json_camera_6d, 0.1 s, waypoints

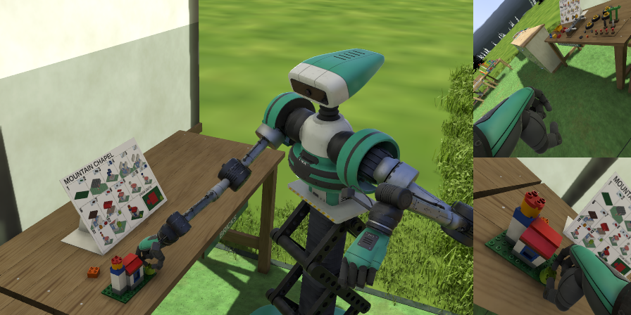R -284 361 1515, -3 90 44, -91 -21 36, 8, tips 18 31 107, 18 62 109, 7 45 62, -10 43 56, -22 42 51. L 263 289 1050, -3 90 43, 67 -30 68, 12, tips 17 -27 107, 17 -66 108, 6 -43 74, -10 -40 66, -22 -39 60. Base. Camera 1798, 3 -90 -43
{"right": {"position": [-0.284, 0.361, 1.515], "rotation": [-0.421, 0.387, -0.821, -0.907, -0.214, 0.364], "gripper": 0.008, "thumb": [0.018, 0.031, 0.107], "index": [0.018, 0.062, 0.109], "middle": [0.007, 0.045, 0.062], "ring": [-0.010, 0.043, 0.056], "little": [-0.022, 0.042, 0.051]}, "left": {"position": [0.263, 0.289, 1.050], "rotation": [-0.743, -0.307, 0.595, 0.669, -0.301, 0.680], "gripper": 0.012, "thumb": [0.017, -0.027, 0.107], "index": [0.017, -0.066, 0.108], "middle": [0.006, -0.043, 0.074], "ring": [-0.010, -0.040, 0.066], "little": [-0.022, -0.039, 0.060]}, "base": [0.000, 0.000, 0.000]}

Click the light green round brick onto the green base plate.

{"right": {"position": [-0.284, 0.363, 1.516], "rotation": [-0.420, 0.387, -0.821, -0.907, -0.213, 0.364], "gripper": 0.000, "thumb": [0.018, 0.035, 0.105], "index": [0.019, 0.056, 0.106], "middle": [0.007, 0.045, 0.064], "ring": [-0.010, 0.043, 0.057], "little": [-0.021, 0.042, 0.052]}, "left": {"position": [0.265, 0.288, 1.050], "rotation": [-0.744, -0.306, 0.593, 0.667, -0.301, 0.682], "gripper": 0.012, "thumb": [0.017, -0.027, 0.107], "index": [0.018, -0.066, 0.107], "middle": [0.006, -0.043, 0.074], "ring": [-0.010, -0.040, 0.065], "little": [-0.021, -0.039, 0.060]}, "base": [0.000, 0.000, 0.001]}
